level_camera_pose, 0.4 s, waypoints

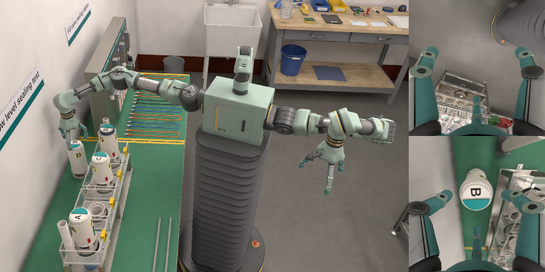R -607 1206 1419, 0 100 -1, 88 -1 -47, 99, tips 0 -58 147, 50 29 147, -50 29 147. L 470 920 940, 0 100 0, -82 0 57, 142, tips 0 82 147, 71 -41 147, -71 -41 147. Base. Camera 1447, 3 63 78, 100 -5 0
R348801605500600499588499453099t500500500i500500500m500500500 L618730485500600500418500557142t500500500i500500500m500500500 B500500500

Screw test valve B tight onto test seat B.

R348825607500600500590500456099t500499500
